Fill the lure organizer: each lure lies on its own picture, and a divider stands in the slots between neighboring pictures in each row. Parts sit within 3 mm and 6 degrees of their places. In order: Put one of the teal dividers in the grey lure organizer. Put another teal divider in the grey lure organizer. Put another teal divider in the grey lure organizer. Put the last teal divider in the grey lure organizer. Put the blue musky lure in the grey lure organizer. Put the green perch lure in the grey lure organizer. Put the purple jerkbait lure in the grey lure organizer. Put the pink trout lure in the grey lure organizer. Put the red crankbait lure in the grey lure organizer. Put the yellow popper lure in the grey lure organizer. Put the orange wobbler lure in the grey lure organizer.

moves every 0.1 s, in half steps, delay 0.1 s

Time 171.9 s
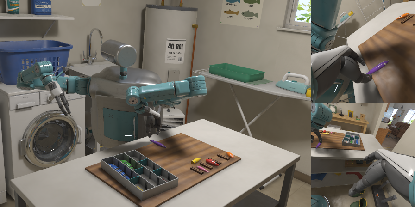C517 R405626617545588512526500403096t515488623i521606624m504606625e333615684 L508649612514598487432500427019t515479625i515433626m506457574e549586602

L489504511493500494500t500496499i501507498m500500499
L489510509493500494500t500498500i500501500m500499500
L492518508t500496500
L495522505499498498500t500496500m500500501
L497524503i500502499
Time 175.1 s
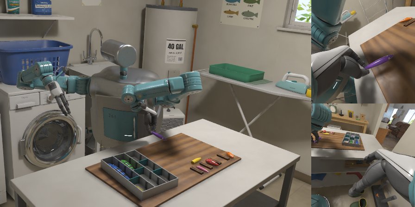C517 R405626617545588512526500403096t515488623i521606624m504606625e333615685 L506644611518597485437499422000t515464624i516447625m506456567e547583604

L504490424507440512500e536520504
L505498422505438514500m500500497e529520502
L504500424503438513500e523524498
L506500425501438513500e521520499
L505502427501438513500e515518498
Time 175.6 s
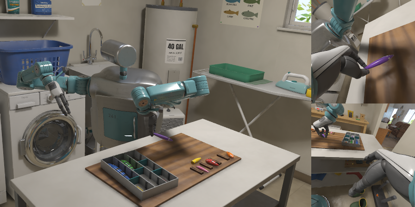C517 R405626617545588512526500403096t515488623i521606624m504606625e333615685 L507642590510600499494500400000t515464624i516447625m507456563e555588604

L505500427499440512500
L505500427497440510500
L504500426495438509500
L504500426494438507500
L504500426494438507500
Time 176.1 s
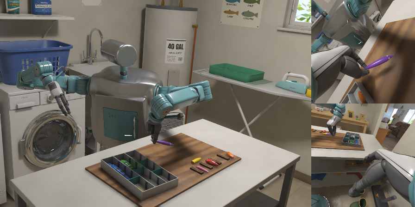C517 R405626617545588512526500403096t515488623i521606624m504606625e333615685 L508642572501600501543500410000t515464624i516447625m507456563e557593603

L503500428495438505500e508522494
L503500428495438505500e508522494
Re501502496 L503500428495440503500e502524492
L504500426498440501500e498522493
L504500426498438501500e495512495
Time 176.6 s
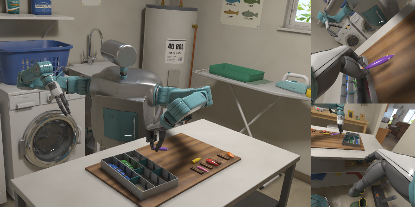C517 R405626617545588512526500403096t515488623i521606624m504606625e333616684 L509642551498600497588500452000t515464624i516447625m507456563e558599601

L502500426498438499500e489504495
L501498428500438500500t502491497m500499499e484500491
L501500428500438500500e484504491
L502500426500438500500e479506486
L502500426502440501500
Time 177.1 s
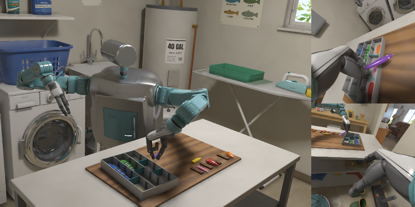C517 R405626617545588512526500403096t515488623i521606624m504606625e333615684 L510642531500600497600500508000t516463624i516446625m507455563e553600598

L501500428502440501500
L503500428502442501500
L503500437502448501500
L502500447502456501500
L500500461500466500500
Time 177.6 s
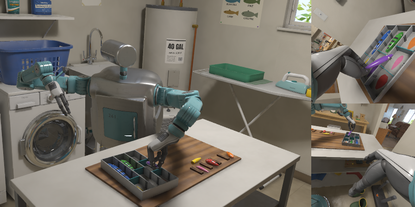C517 R405626617545588512526500403096t515488623i521606624m504606625e333615684 L510642515500600500586500551000t516463624i516446625m507455562e541602594

L499500473500478500500
L500498484500488500500
L500500494
hold
hold
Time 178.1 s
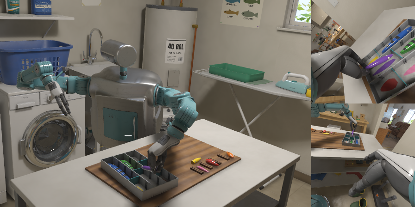C517 R405626617545588512526500403096t515488623i521606624m504606625e333615684 L510642510500600501578500563000t516463624i516446625m507455562e536604593

hold
L500514500499494502500
L502528501501490504500
L504532501501492504500
L501532498
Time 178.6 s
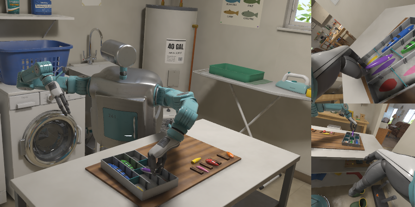C517 R405626617545588512526500403096t515488623i521606624m504606625e333615684 L511646510498600501575501566000t516463624i516446625m507455562e542604594

L498528499
L500524500
L502518501e502500499
L500514500
L498506499
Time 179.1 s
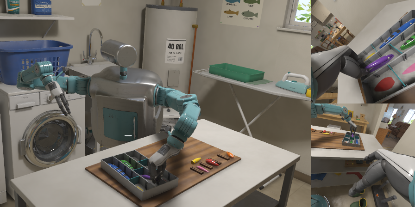C517 R405626617545588512526500403096t515488623i521606624m504606625e333615684 L511652510498600501574501567000t516463624i516446625m507455562e543606594

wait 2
L500500500t501493498i501506498
Lt500498499i500502499
Lt500501500i500499500
Lt500501500i500499500
Lt500502500i500498500
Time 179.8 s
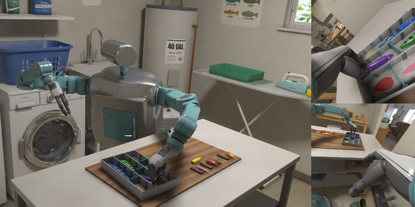C517 R405626617545588512526500403096t515488623i521606624m504606625e333615684 L510653510498600501574501567000t515465624i516445625m507455562e543606594

Lt500502500
Li499498500
Li499497500m500500502
Li499497500
L500494500i500497500m500501507
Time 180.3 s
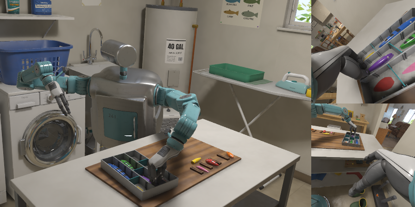C517 R405626617545588512526500403096t515488623i521606624m504606625e333615684 L510653510498600501574501567003t515467624i516442625m507455564e543606594

L500486500m500501504
L498466499m500501507
L495454496m500500505
L487462488m500500505
L481482485e400520481
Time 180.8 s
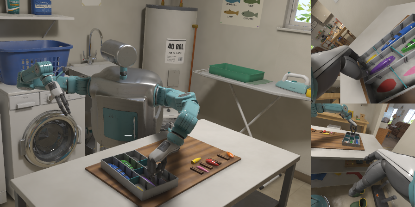C517 R405626617545588512526500403096t515488623i521606624m504606625e333615684 L509644509497600501574501567003t515467624i516440625m507456572e537604593

L486496492e414524487
L494502500e460514493
L502498501500498500500
hold
hold
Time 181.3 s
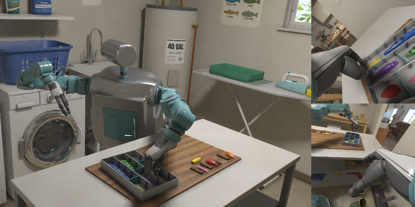C517 R405626617545588512526500403096t515488623i521606624m504606625e333615684 L508644508497600501574501567004t515467624i516440625m507456574e525608591

L496508514507500506500t500497500i500504500e566476510
L491514526511502513500
L489512539513504522500t500497500
L484516543516504525500t500498500i501503499
L486520536513502520500t500501500i500501500e556518509
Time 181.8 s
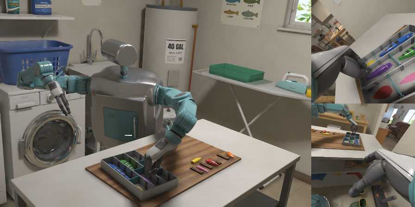C517 R405626617545588512526500403096t515488623i521606624m504606625e333615685 L505646514487599509575504566000t516464624i516444625m507456574e543604594

L491526525509502513500t500501500i500501500e538528506
L497530512504500507500t500497499i500504499m500500499
L499528504t500492498i501508497m500500497
L499522502t501491497i502509496
L500516500t499501501i499496501m500500502
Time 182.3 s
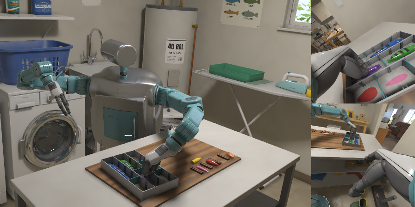C517 R405626617545588512526500403096t515488623i521606624m504606625e333615685 L503653519478596515575507566000t516461623i517449624m507456572e549610595

L500510500t500501501i500499501m500500502
Lt500501500m499500500
Lt501497499i501504499m500500497
Li500503499
Lt500499500i500501500m500500497
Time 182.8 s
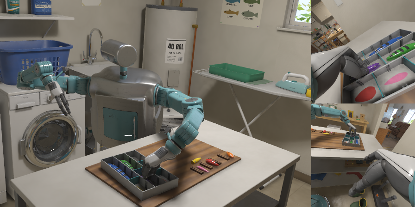C517 R405626617545588512526500403096t515488623i521606624m504606625e333615684 L503655519478596515575507566000t516461623i517448625m506456571e549610595

L500500500i500501500
L500498500t499500500i500499500m500501500
Lt500501500i500497500m500500503
L500498500t499502501i499496501m500500502
Lt500502501m500500502
Lm500500502
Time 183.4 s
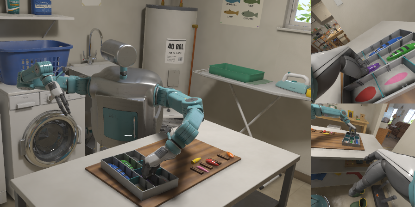C517 R405626617545588512526500403096t515488623i521606624m504606625e333615684 L503654519478596515575507566000t515462624i516444625m506456571e549610595

hold
Lm500500502
L500502500
L500504500
hold
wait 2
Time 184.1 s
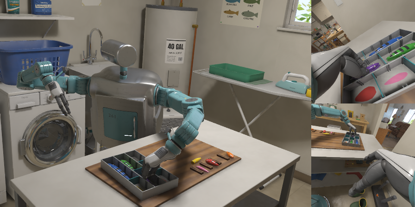C517 R405626617545588512526500403096t515488623i521606624m504606625e333615684 L503655519478596515575507566000t515463624i516444626m506457574e549610595

hold
L499502502505500495500
L499500504508500492500i500499499
L497494503
L498488501
L500474500
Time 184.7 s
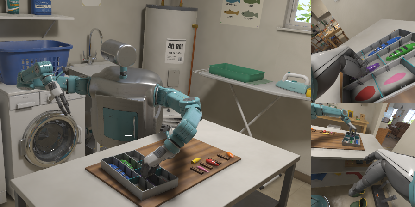C517 R405626617545588512526500403096t515488623i521606624m504606625e333615684 L503654520482597519575501566000t515463624i516443625m506457574e546609594

L501462496i500500501
L502460484493502494500
L505466472489504487500
L508476463484504483500
L507488469485502486500e407510485
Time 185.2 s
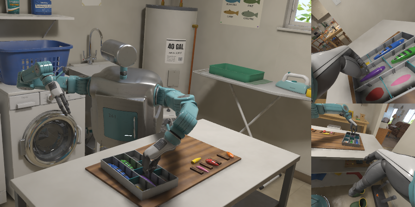C517 R405626617545588512526500403096t515488623i521606624m504606625e333615684 L504645514489599512576501565000t515463624i516443626m506457574e536606592

L505498483492502492500e431508494
hold
hold
hold
hold
L501500498499500498500
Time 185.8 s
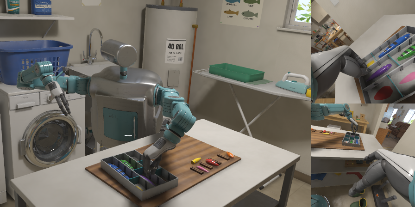C517 R405626617545588512526500403096t515488623i521606624m504606625e333615684 L505645512493599508577500564000t515463624i516443626m506457574e527607591

L501500496497500497500e490500497
Le488500497
hold
hold
hold
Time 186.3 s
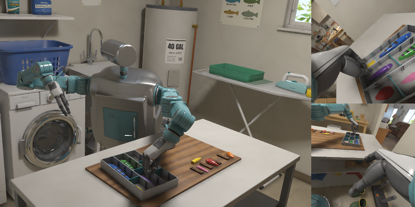C517 R405626617545588512526500403096t515488623i521606624m504606625e333615685 L505645512494600507577500564000t515463624i516443626m506457574e525607591

hold
L512500503t500504500i500496500e563498503
L521500514502498501500e609500511
L527500522503498503500i499497500
L537500531505498505500
L560502547507498506500
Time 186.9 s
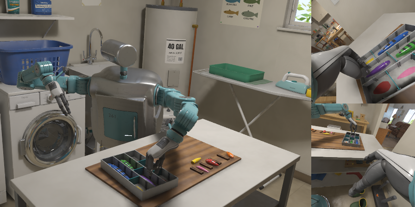C517 R404626617545588512526500403096t515488623i521606624m504606625e333615685 L510645516493599509576500565003t515467624i515440626m506457574e545608594

L584502564508496508500
L594502573510494509500
L593502575512496509500
L592504575512496509500
L592504573512496509500
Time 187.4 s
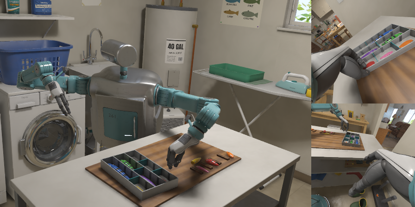C517 R405626617545588512526500403096t515488623i521606624m504606625e333615685 L534645534485597517573500568004t515467624i515440626m506457574e574612609

L591504570510496509500
L584502564510496509500
L572502557509496506500
L556502544507498506500
L541502532505498504500
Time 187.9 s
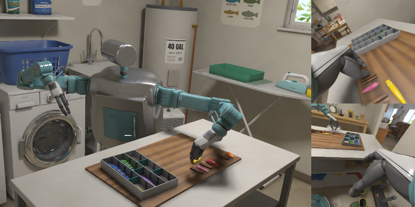C517 R405626617545588512526500403096t515488623i521606624m504606625e333615685 L554646551477595523571500571004t515467624i515440626m506457574e587615624

L526502519
L510500509502500501500
hold
L500500500
hold
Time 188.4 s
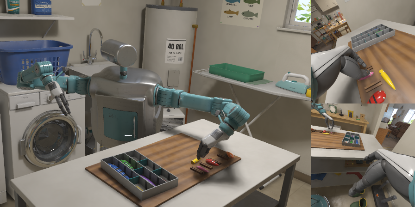C517 R405626617545588512526500403096t515488623i521606624m504606625e333615685 L557646553476594524570499571004t515467624i515440626m506457574e589616626

L500502500t500497500i500503500
L498512499t501496499i501504499
L498526499500502500500t500498500i500503500
L498532499t500497499i500503499
L500532500t500494498i501506498m500500498
L500528500t500501500i500501500m499500500e503498503
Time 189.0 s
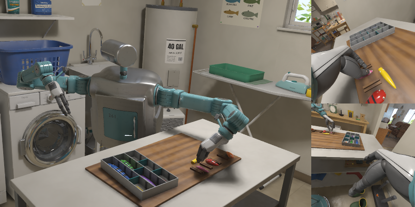C517 R405626617545588512526500403096t515488623i521606624m504606625e333615685 L557653553476594525571499571000t515461623i517446624m506457573e589617627

L500526500t500498499i500503499m500500499
L500518500t501496499i501505499m500500498
L500514500t501493498i502508497m500500497
Li501506498m500500497
L500504500t499503501i499495501m500500503
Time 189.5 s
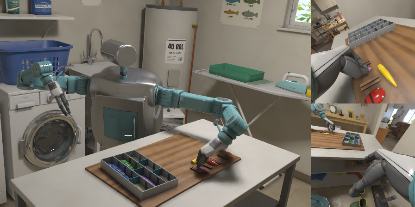C517 R405626617545588512526500403096t515488623i521606624m504606625e333615684 L557656553476594524571500571000t516460623i517449624m506457571e589617627

hold
Lm500500502
Lt499503501m500500501
hold
L500500500
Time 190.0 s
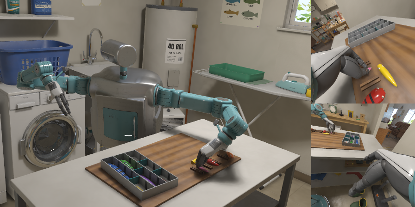C517 R405626617545588512526500403096t515488623i521606624m504606625e333615684 L557656553476594524571500571000t516463624i516444625m506457574e589617627

L500498500t499502501i500499500
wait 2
L500502500
L500504500
Lt500499500
hold
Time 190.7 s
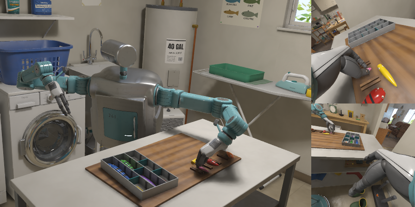C517 R405626617545588512526500403096t515488623i521606624m504606625e333615684 L557656553476594524571500571000t515464625i516443625m506457574e589617627

hold
L506502493
L512502487
L515500483
L516500486
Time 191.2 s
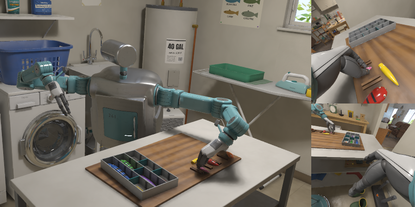C517 R405626617545588512526500403096t515488623i521606624m504606625e333615684 L559656551476594524571500571000t516464625i516443625m506457574e588617625

L514500485t499499500
L514500485
L515502483t499499499
L514500485
L509496490
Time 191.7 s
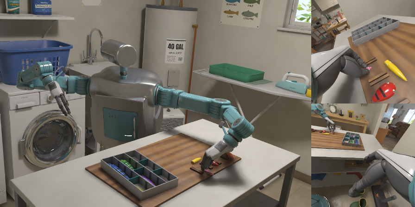C517 R405626617545588512526500403096t515488623i521606624m504606625e333615684 L563656548476594525571500571000t515463624i516443625m506457574e585617620

L505488497
L502472499
L506460493499500498500
L517468482495500495500
L529482471492500492500t501501500
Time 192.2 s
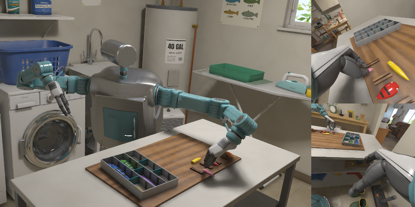C517 R405626617545588512526500403096t515488623i521606624m504606625e333615684 L564650546477595524571499571000t515463624i516443625m506457574e582614617

L531494469492500492500
L523498475493500494500
L512498487
L505500495
hold
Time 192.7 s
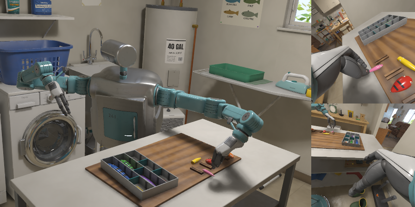C517 R405626617545588512526500403096t515488623i521606624m504606625e333615684 L570649540482597519571500571000t515464624i516443625m506457574e577613612

hold
L500500500
L496508499499504498500t500507500i499493500
L490524497495510495500
L488536497493514494500
L492540498495510496500
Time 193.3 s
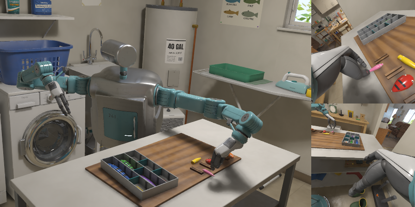C517 R405626617545588512526500403096t515488623i521606624m504606625e333615684 L569652539485597517574499567007t515469624i516437625m506457574e577614612

L496534501499506498500
L500526500
L500514500500500500500i500499500
hold
hold
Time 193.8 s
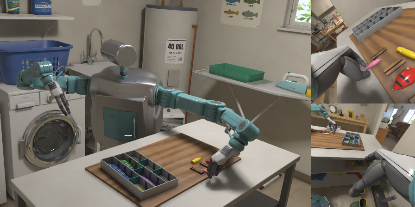C517 R405626617545588512526500403096t515488623i521606624m504606625e333615684 L569659539487598516577499564009t515471624i516436625m506457574e578617612

L500500500
hold
Lt500499500i500501500
Lt500496500i500504500
hold
L498500499i500504500
Lt499497500i500504500
Li500504500
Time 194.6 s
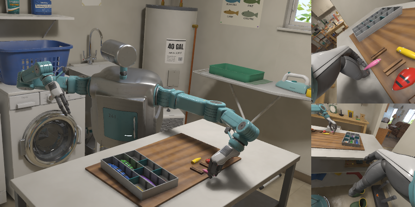C517 R405626617545588512526500403096t515488623i521606624m504606625e333615684 L568659539487598516577499564003t515467624i516440625m506457574e578617612

Lt500497500i501504500
Lt500497500i500504500
Lt500497500i500504500
Lt500497500i500505500
Lt500499500i500503499
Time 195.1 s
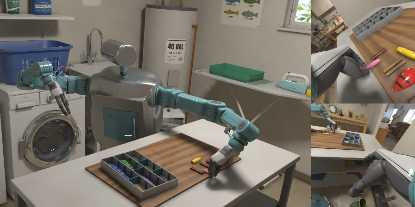C517 R405626617545588512526500403096t515488623i521606624m504606625e333615684 L569659539487598516577499564000t515464624i516444626m506457574e578617612

Lt501496499i501505498m500500497
Lt501495498
Lt501492498i501507498m500500497
Lm500500497
Lm500500497
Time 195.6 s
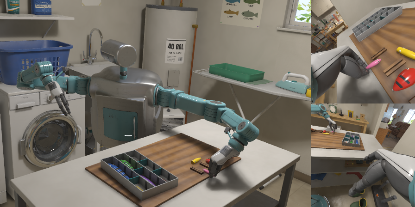C517 R405626617545588512526500403096t515488623i521606624m504606625e333615684 L569659539487598516576499564000t515463624i516446626m506457571e578617612

L500496500m500500497
L500474500m500500497
L498448499m500500497
L484430500497500497500e502466507
L463426500495500495500
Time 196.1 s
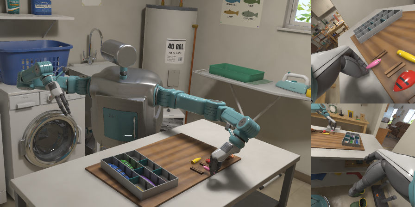C517 R405626617545588512526500403096t515488623i521606624m504606625e333615684 L567650539488598515576499564000t515463624i516446626m506456566e577613612

L428446499490500491500m500499498
L397474497485502488500
L376492497481502485500
L366496497479502484500
L360498495478502483500e487484488
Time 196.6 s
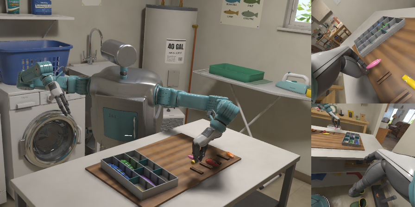C517 R405626617545588512526500403096t515488623i521606624m504606625e333615684 L545642538499600504577498564000t515463624i516446626m506455564e581610616

L362500495479502484500
L376500499481502486500
L393502498484502489500
L418502496488500492500
L442502499491500494500
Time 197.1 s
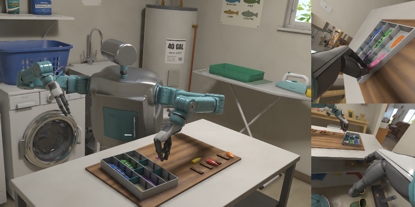C517 R405626617545588512526500403096t515488623i521606624m504606625e333615685 L513642536512598487578499563000t515463624i516446626m506455564e572606609

L469500500495500496500
L490500499e495492496
hold
L500500500
hold
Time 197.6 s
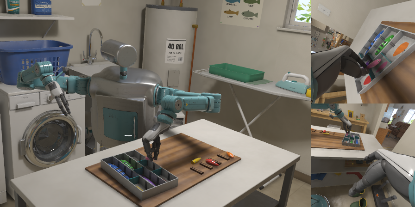C517 R405626617545588512526500403096t515488623i521606624m504606625e333615684 L507642536514598484578499563000t515463624i516446626m506455564e570605607

L502504501
L502520499501498502500
L501530498
L501532498501498502500
L500530500
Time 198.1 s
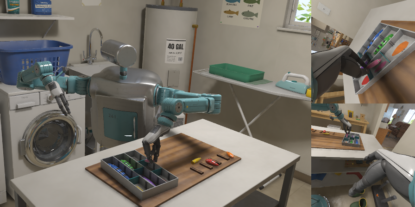C517 R405626617545588512526500403096t515488623i521606624m504606625e333615684 L507646536513598485577500564000t515463624i516446626m506455564e571607608

L502528501
L500522500
L500518500
L500512500
L500506500
